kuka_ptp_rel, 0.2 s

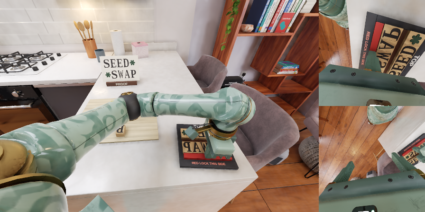R joints 125 56 -78 125 -110 138 -157, 341 -231 254, 0 0 -100, 0 100 0, 110. L joints 79 17 -71 105 126 -137 75, 432 36 39, 0 0 -100, 85 52 0, 0. Torso joints 297. Base. Head 34 39. Camera 153 47 433, 64 43 -63, 56 -83 0

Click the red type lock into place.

R: PTP_REL {A1 0.01, A2 -0.02, A3 -0.10, A4 -0.15, A5 -0.08, A6 0.00, A7 -0.15}
L: PTP_REL {A1 -0.90, A2 -0.03, A3 0.14, A4 -0.37, A5 -1.11, A6 0.17, A7 -0.77}
